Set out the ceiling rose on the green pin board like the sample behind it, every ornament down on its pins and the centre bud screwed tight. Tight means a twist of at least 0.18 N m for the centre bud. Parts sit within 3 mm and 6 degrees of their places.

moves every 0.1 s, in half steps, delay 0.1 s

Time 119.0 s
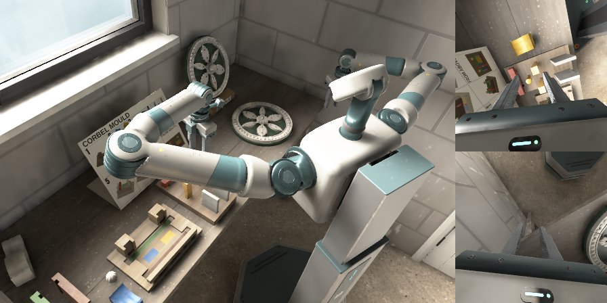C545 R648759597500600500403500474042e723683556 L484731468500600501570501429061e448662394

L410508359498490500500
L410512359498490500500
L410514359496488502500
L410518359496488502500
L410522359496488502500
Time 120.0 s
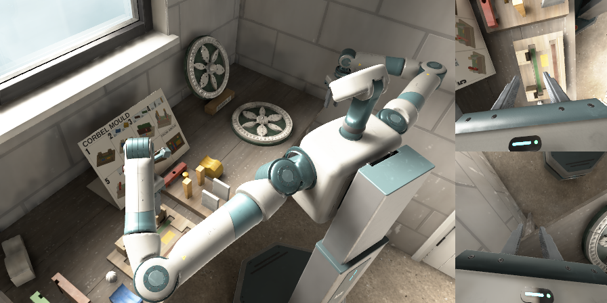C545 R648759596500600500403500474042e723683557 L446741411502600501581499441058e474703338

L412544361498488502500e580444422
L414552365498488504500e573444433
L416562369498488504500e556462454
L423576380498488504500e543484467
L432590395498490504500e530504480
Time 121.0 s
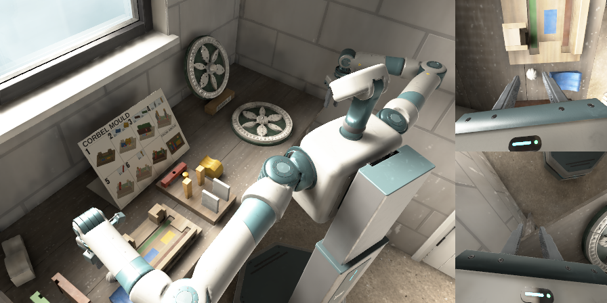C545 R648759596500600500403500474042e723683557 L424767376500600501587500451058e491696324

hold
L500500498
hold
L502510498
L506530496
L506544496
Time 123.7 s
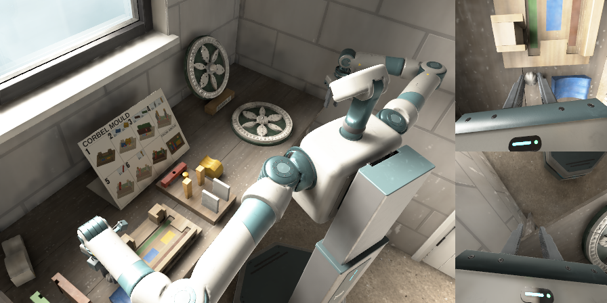C545 R648759597500600500403500474042e723683557 L425776376500600500587500451032e491697324

L504420504e504490496
L507378519500502500500e496488502
L515362537500504500500e483486511
L525368570500508500500e466482522
L537386601500510498500e449482534
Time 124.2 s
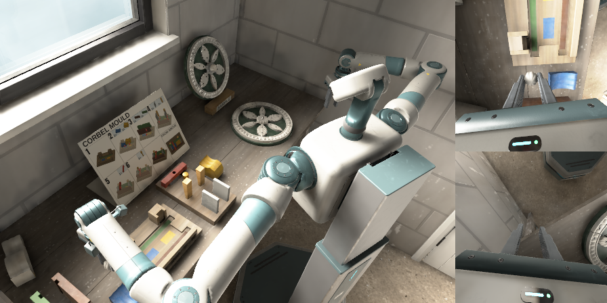C545 R648759596500600500403500474042e723683557 L426754382499600501586501450032e489695325

L547418628498512498500e432484551
L555444645498512498500e425484559
L565468651500512498500e425486565
L573482650502512498500e425486571
L581488646502512498500e424488581
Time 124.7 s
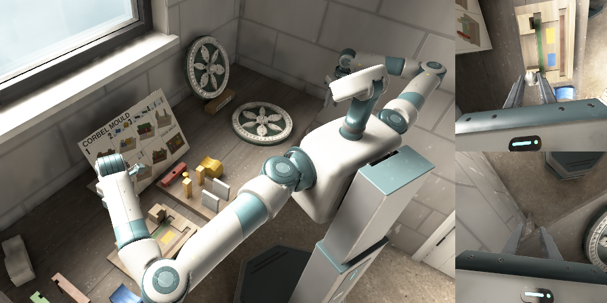C545 R648759597500600500403500474042e723683557 L437742411500600500582500442032e475692336

L587492645502512498500e421486590
L592494643502512498500e418484602
L594496643502514498500
L596496642502514498500
L598496640500512500500
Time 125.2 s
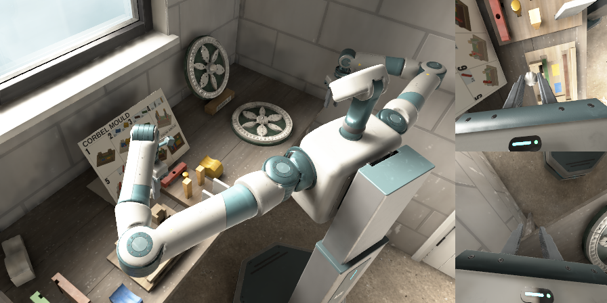C545 R648759597500600500403500474042e723683557 L455741441500600500576500435032e458688358

L598498640500512500500
L598498640502512498500
L596500640502512498500e447482673
L594502641502512498500e460478684
L590502643502512498500
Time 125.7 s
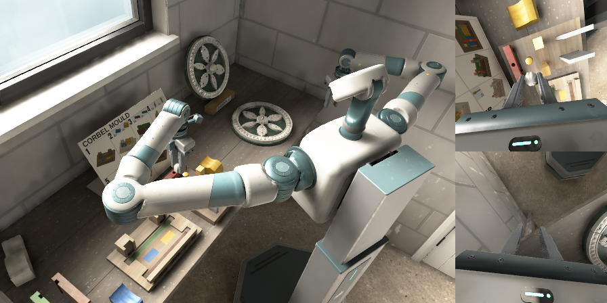C545 R648759597500600500403500474042e723683557 L477741474500600499570500428032e444684393

L587504645502514498500
L583504645502514500500
L581506646502512500500
L581508646502512500500
L581510646502512500500e537496671
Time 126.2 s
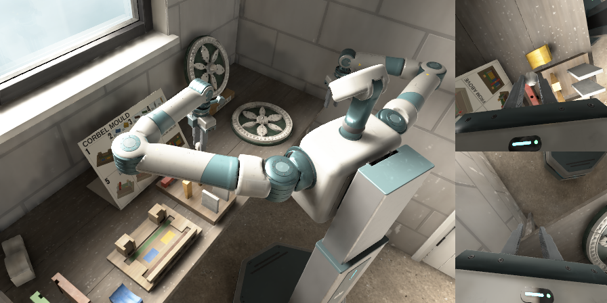C545 R648759597500600500403500474042e723683556 L492742502500600499563499423032e445682433

L583512645502512500500e550496666
L584514643502512500500
L588516641502512500500
L592518637502512500500
L596520632504512500500
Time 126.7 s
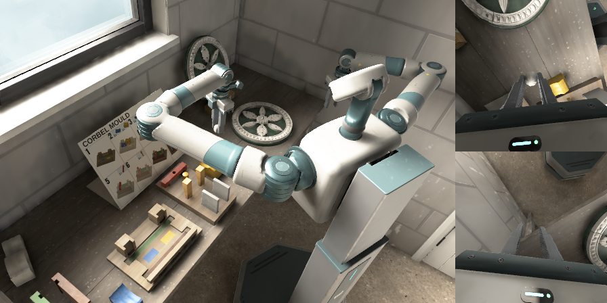C545 R648759597500600500403500474042e723683556 L513746536500600498556499417032e458682467

L603524626504512500500e594514631
L609526620504510500500e603512624
L616528613502508500500e610514616
L622530607e620518611
L627532600e627522604
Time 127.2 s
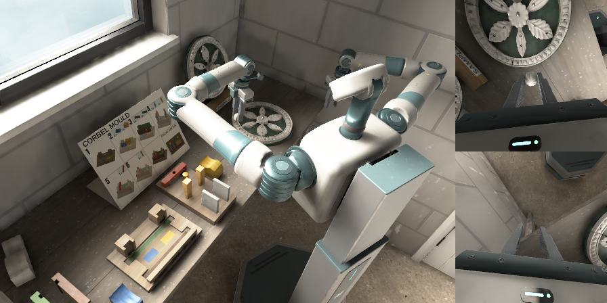C545 R648759597500600500403500474042e723683556 L537752561500600499551499414032e480684494

L628536592e626526590
L624538581e626528580
L607538566e612526562
L584538550
L550526530
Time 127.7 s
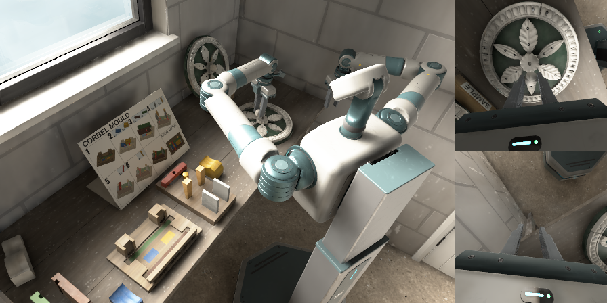C545 R648759597500600500403500474042e723684556 L559760575499600499550499414032e505689510

hold
hold
hold
hold
hold
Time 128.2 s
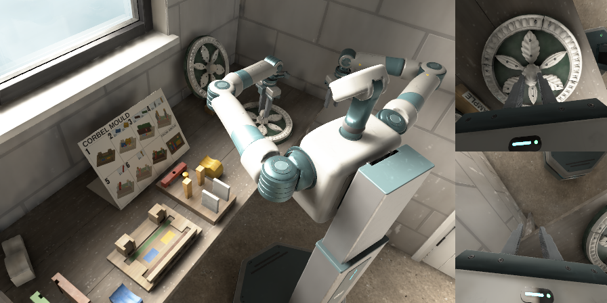C545 R648759597500600500403500474042e723684556 L562761577500600500550500414032e507691512

L500498498
hold
L498498496
hold
hold
hold
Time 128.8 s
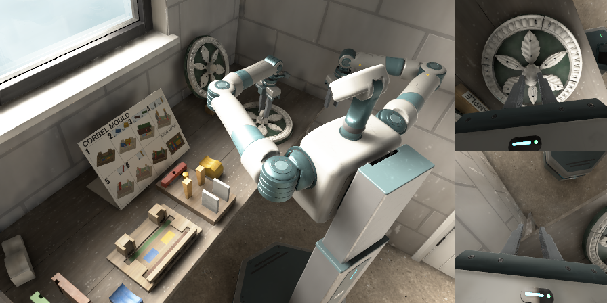C545 R648759597500600500403500474042e723684556 L562761577500600500550500414032e507691512

L500500494
L501502492
hold
L500504494
L500510496
L500516498
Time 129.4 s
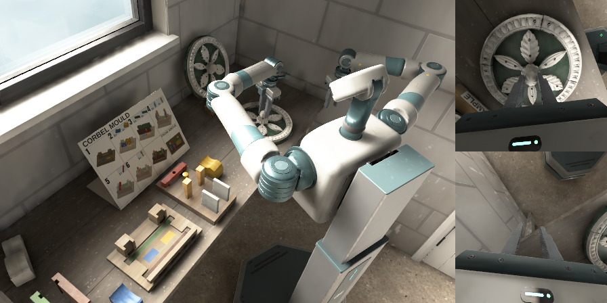C545 R648759597500600500403500474042e723684556 L562762577500600500550500414032e507691511

L500514498
hold
hold
hold
hold
hold
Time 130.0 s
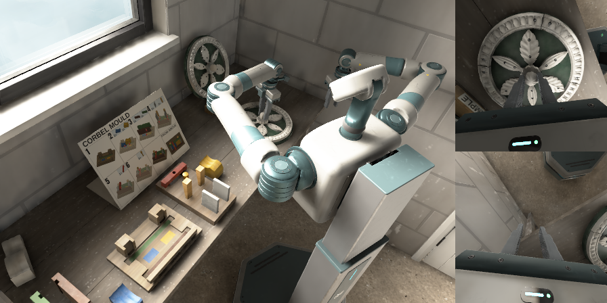C545 R648759597500600500403500474042e723684556 L562765577500600500550500414032e507693512

L500504496
L500510496
hold
hold
L500500496
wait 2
L500500496500546498500
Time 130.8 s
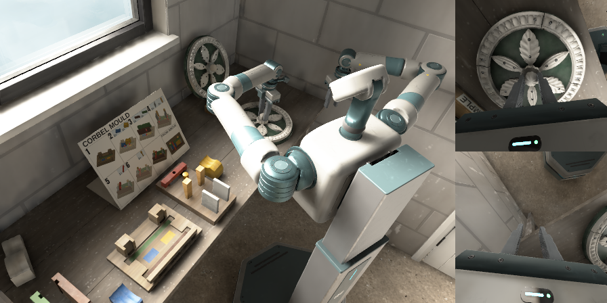C545 R648759597500600500403500474042e723684556 L562766577500600500550500414032e507694511

L500500496500592498500e504498502
L500500496500628500500
L500500498500640500500
L500500498500642500500
L500500498500642500500e506502502
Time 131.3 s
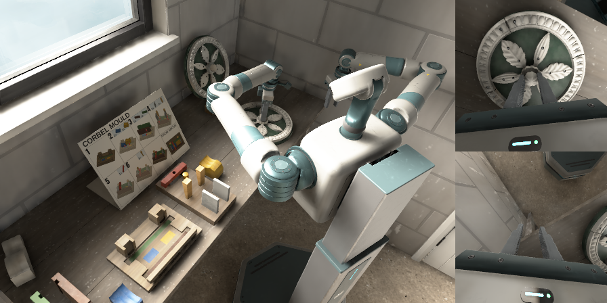C545 R648759597500600500403500474042e723683556 L562766577500600500471500404032e507693511

L500500498500642500500
L500500498500642500500
L500500498500642500500e506502502
L500500498500642500500
L500500498500642500500
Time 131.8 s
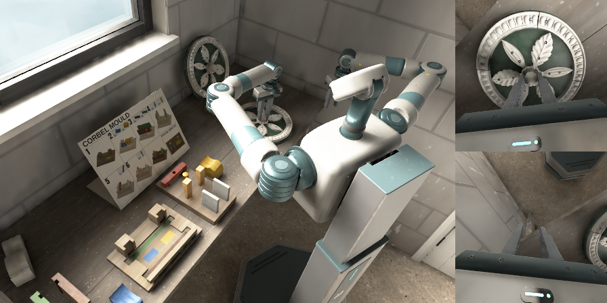C545 R648759597500600500403500474042e723683556 L562766577500600500403500476032e507693511

L500500498500642500500e508498505
L500500498500642500500
L500500498500642500500
L500500498500642500500e506500502
L500500498500642500500
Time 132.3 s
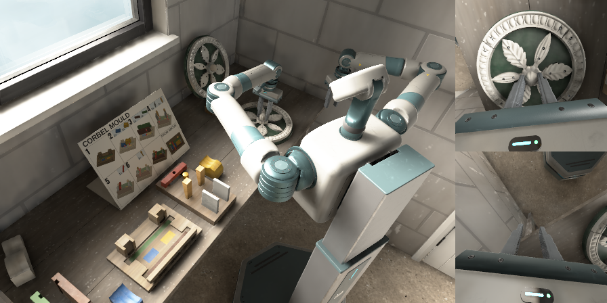C545 R648759597500600500403500474042e723684556 L562766577500600500430500571032e507693511

L500500498500642500500
L500500498500642500500e504502500
L500500498500642500500
L500500498500642500500
L500500496500642500500e508502505
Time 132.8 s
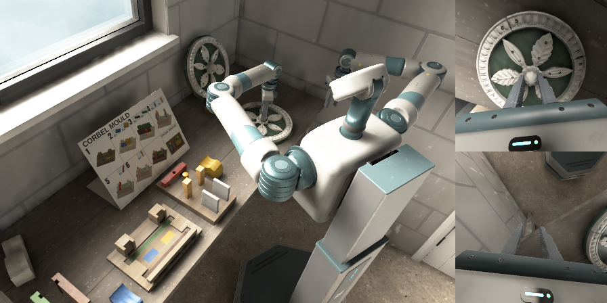C545 R648759597500600500403500474042e723683556 L562766577500600500526500597032e507693511

L500500496500642500500
L500500496500642500500
L500500496500642500500e506502502
L500500496500642500500
L500500496500642500500
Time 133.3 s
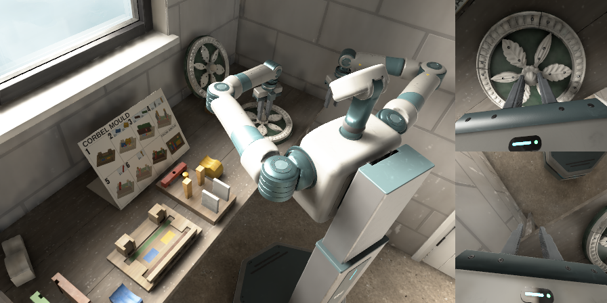C545 R648759597500600500403500474042e723683556 L562766577500600500596500527032e507693511

L500500496500642500500e506502502
L500500496500634500500
L500500496500596500500
L500500496500552500500
hold
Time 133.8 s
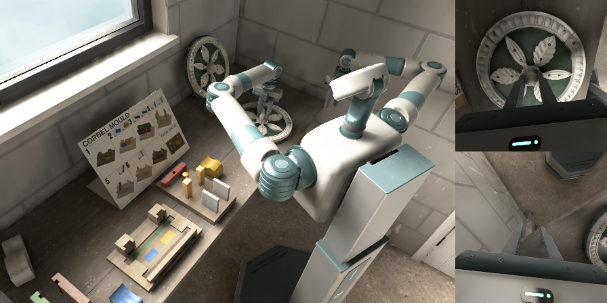C545 R648759597500600500403500474042e723683556 L562766577500600500585500448032e507693511

hold
hold
hold
L500500496500452500516e508498505
L500500496500404500500
L500498498500366500500
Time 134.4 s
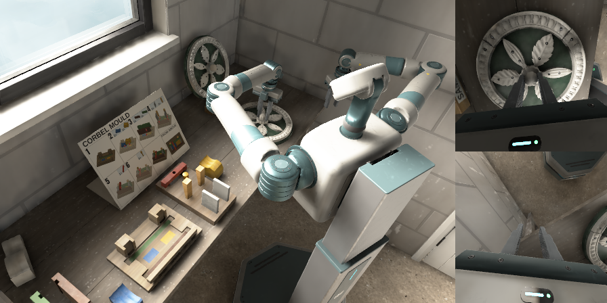C545 R648759597500600500403500474042e723683556 L562767576500600500590500457048e507692511

L498496498500356500500e508500505
L498496498500352500500
L498498498500352500500
L498498496500352500500e504500502
L498498496500354500500
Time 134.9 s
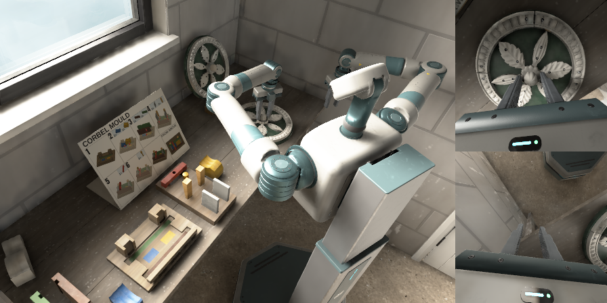C545 R648759597500600500403500474042e723683556 L562767577500600500582500557048e507693511

L500496498500354502500
L500498498500354500500
L500498498500352500500e506500502
L498498496500352500500
L498498496500352500500
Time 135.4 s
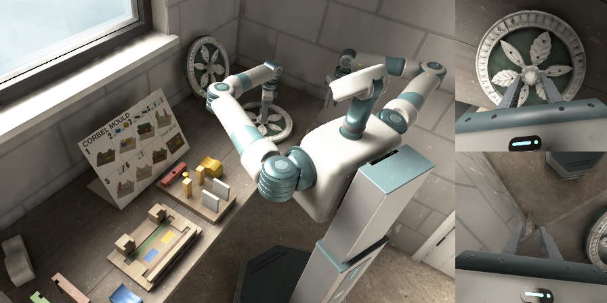C545 R648759597500600500403500474042e723684556 L562767577500600500489500599048e507692511

L500498496500354500500
L500498496500354500500
L500498498500354500500e508504503
L500498498500352500500
L500498498500352500500e508500503
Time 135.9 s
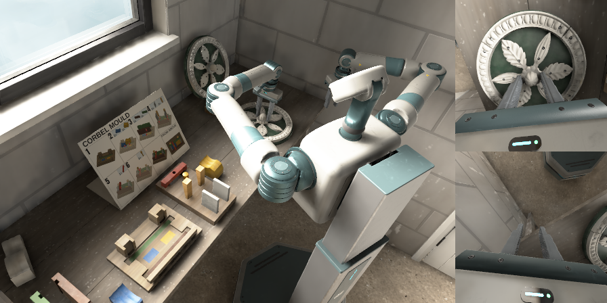C545 R648759597500600500403500474042e723683556 L562766577500600500407500538048e507693511

L500498496500352500500
L498496498500354500500e506498502
L498498498500354500500
L498498498500362500500
L500498496502400500500
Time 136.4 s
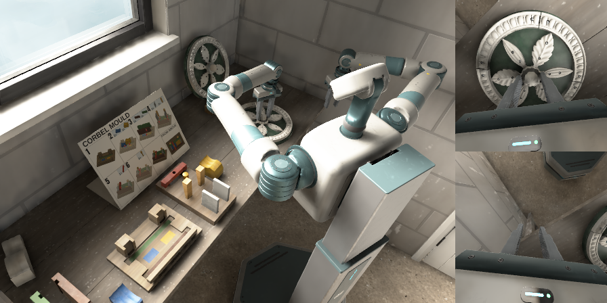C545 R648759597500600500403500474042e723683556 L562767577500600500423499437048e507693512

L500498496502446500460
L500498496500482500460
L498498498500496498460
L500498498500500500490
L500498498500508500490
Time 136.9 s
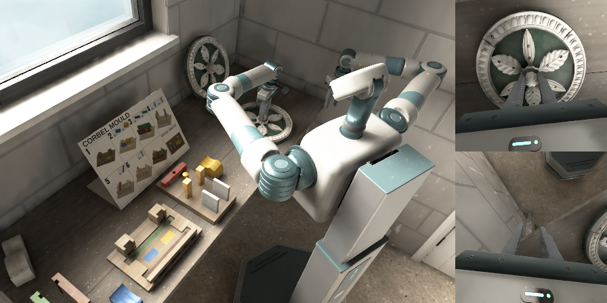C545 R648759597500600500403500474042e723683556 L562767577500600500448500415032e507694511

L500498498500548500490e506496502
L500498498500594500500
L500498498500628500500
L500498498500642500500e506498502
L500498498500646500500
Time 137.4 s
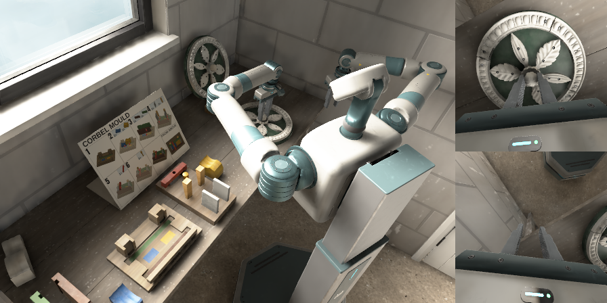C545 R648759597500600500403500474042e723683556 L562767576500600500412500452032e507693511

L500498498500648500500
L500498498500648500500
L500498498500648500500e508498505
L500498498500648500500
L500498498500648500500
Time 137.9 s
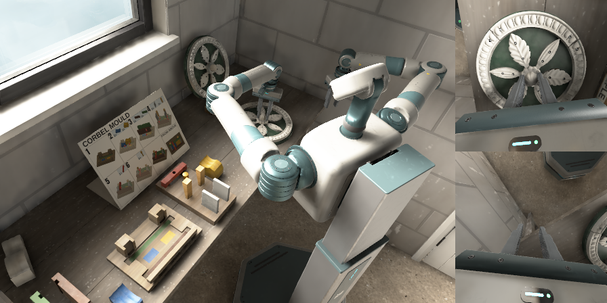C545 R648759597500600500403500474042e723683556 L562767576500600500416500555032e507693511

L500498498500648500500
L502498498500648500500e504498500
L502498498500646500500
L502498498500646500500
L502498498500646500500e504500500
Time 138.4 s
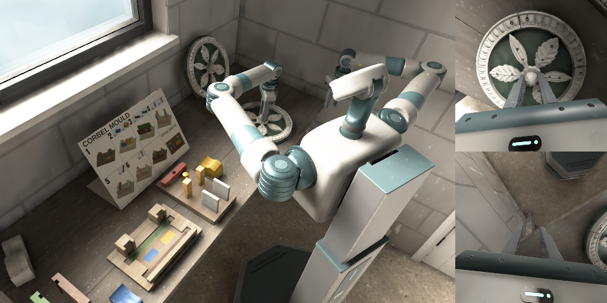C545 R648759597500600500403500474042e723683556 L562767577500600500519500598032e507693511

L502498496500648500500
L502498496500648500500
L500498496500648500500e508500505
L500498496500648500500
L500498496500648500500
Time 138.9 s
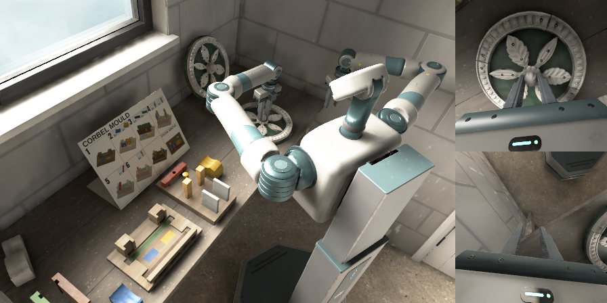C545 R648759597500600500403500474042e723683556 L562767577500600500592500540032e507692511

L500498496500648500500
L500498496500640500500e508500505
L500498496500600500500
hold
hold
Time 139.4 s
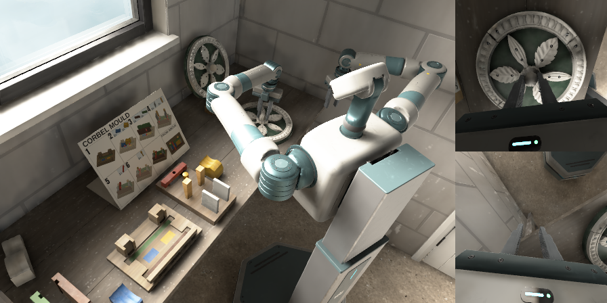C545 R648759597500600500403500474042e723683556 L562767577500600500586500450032e507692511

hold
hold
hold
L500498496500452500516
L500498496500404500500
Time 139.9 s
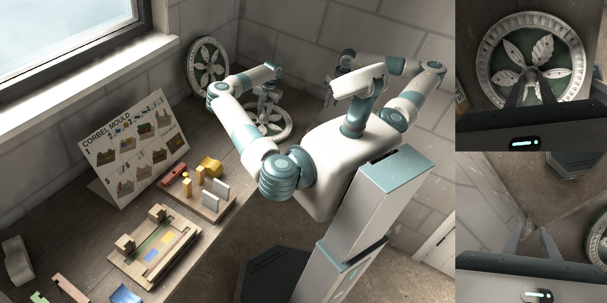C545 R648759597500600500403500474042e723683556 L562767577500600500591500458048e507692511

L500498496500368500500e508502505
L498498498500356500500
L498496498500354500500
L498496498500352500500e506504502
L498498496500352500500
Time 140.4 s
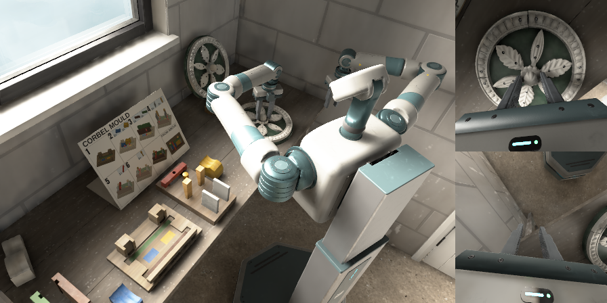C545 R648759597500600500403500474042e723684556 L562767577500600500588500548048e507693511

L498498496500352500500e508500505
L500500498500352500500
L500498498500352500500
L500498498500352500500e506500502
L500498496500354500500
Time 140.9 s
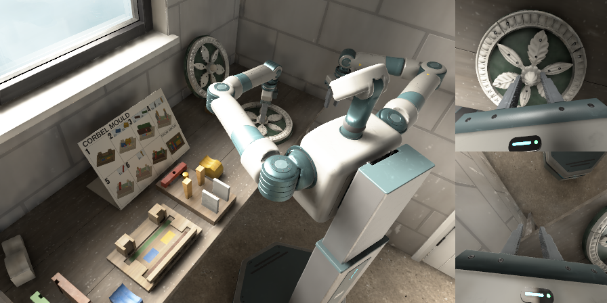C545 R648759597500600500403500474042e723683556 L562767577500600500488500599048e507693511

L498496498500354500500
L498498496500352500500e508502505
L498498498500352500500
L500498496500352500500
L500498496500352500500e506506502
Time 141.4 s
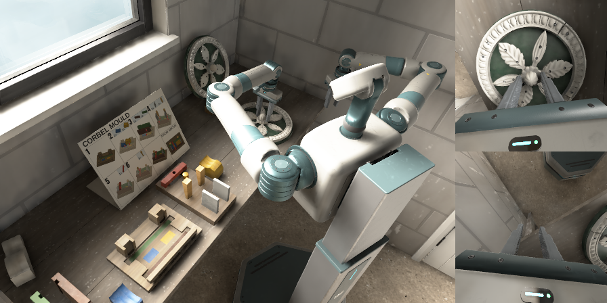C545 R648759597500600500403500474042e723683556 L562767577500600500407500536048e507693511

L500498496500352500500
L500498498500352500500e506498502
L500498498500354500500
L500496498500354500500
L498496498500360500500
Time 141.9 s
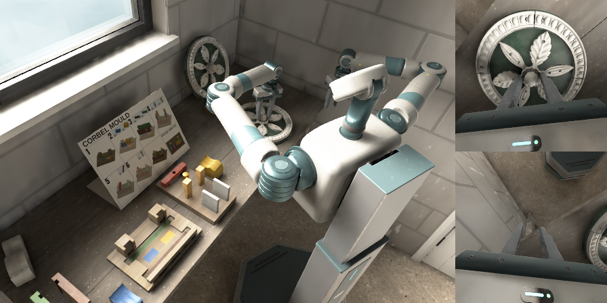C545 R648759597500600500403500474042e723684556 L562767577500600500417500444048e507693512

L498498496500400500500
L498498496500446500460
L500498496502482500460
L500498498502496500468
hold
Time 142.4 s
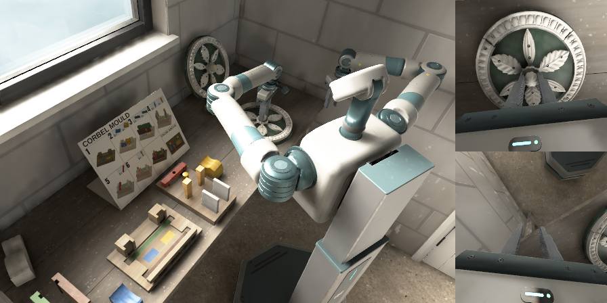C545 R648759597500600500403500474042e723684556 L562767577500600500450500414032e507694511

L500498498500508500500
L500498498500548500500e504496500
L500498498500594500500
L500498498500630500500
L500498498500642498500e502498500
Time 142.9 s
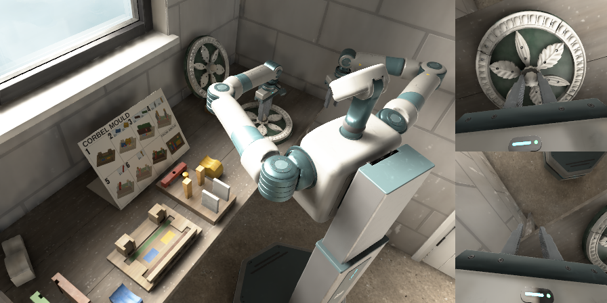C545 R648759597500600500403500474042e723683556 L562767577500600500418500442032e507694511

L500498498500646498500
L500498498500648500500
L500498498500648500500
L500498498500648500500e506500502
L500498498500648500500
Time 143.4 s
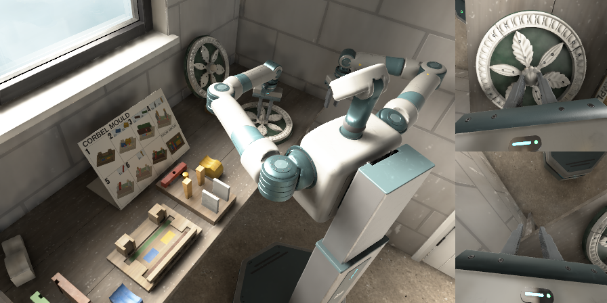C545 R648759597500600500403500474042e723683556 L562767577500600500416500554032e507693511

L500498498500648500500
L500498498500648500500e506500502
L500498498500648500500
L500498498500648500500
L500498498500648500500e502498500
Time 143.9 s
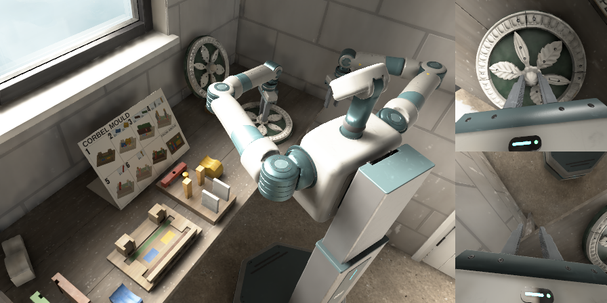C545 R648759597500600500403500474042e723683556 L562767577500600500497500600032e507693511

L500498496500648500500
L500498496500648500500
L500498496500648500500e508500505
Re496494504 L500498496498646500500
L500498496500646500500
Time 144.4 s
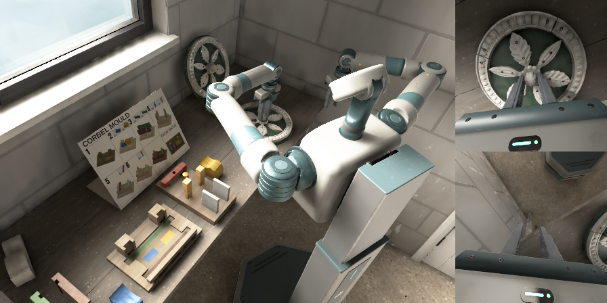C545 R648759597500600500403500474042e723683556 L562767577500600500591500541032e507693511

L500498496500648500500e508504505
L500498496500648500500
L500498496500640500500
L500498496500600500500
L500498496500554500500
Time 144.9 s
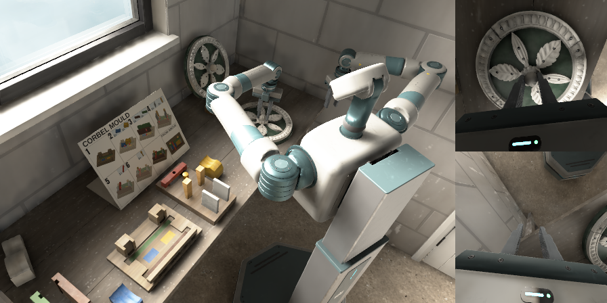C545 R648759597500600500403500474042e723683556 L562767577500600500589500454032e507693511

hold
hold
hold
hold
L500498496500454500516e508494505
L500498496500408500500
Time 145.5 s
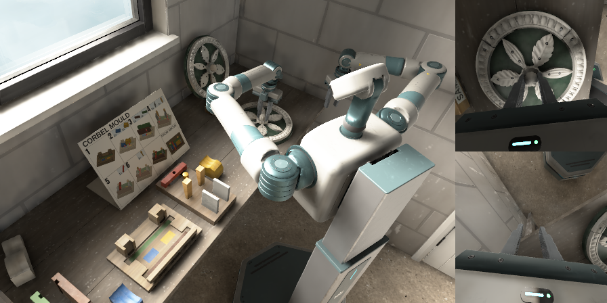C545 R648759597500600500403500474042e723683556 L562767577500600500585500447036e507693511

L498498498500372500500
L498498498500362500500e506504502
L498498498500360500500
L498498498500358500500e506498502
L500498498500358500500
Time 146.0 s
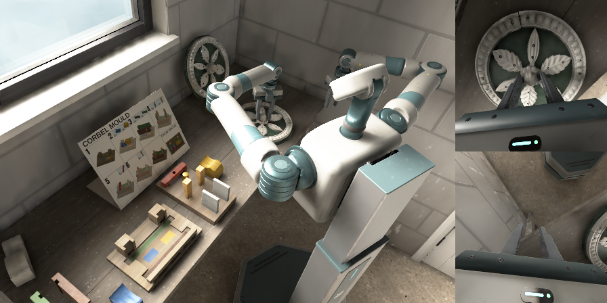C545 R648759597500600500403500474042e723683556 L562767577500600500590500544048e507693511

L500498498500358500500
L500498496500358500500e506504502
L498498496500358500500
L498498496500358500500
L498498496500360500500e508500505
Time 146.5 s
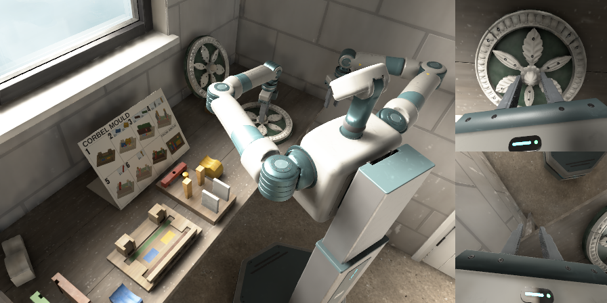C545 R648759597500600500403500474042e723683556 L562767577500600500507500600048e507693511

L500498498500360500500
L500496498500360500500
L500498498500358500500e504502500
L498498496500358500500
L498498498500358500500
